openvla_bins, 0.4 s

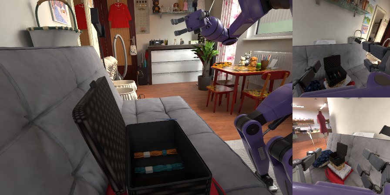R 183 -338 668, -52 40 -76, -79 13 60, 119. L 296 -226 103, -89 -4 45, 38 -61 70, 128. Camera 462, -4 -94 -33

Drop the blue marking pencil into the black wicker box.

117 177 163 153 160 99 196 128 128 128 128 128 128 255
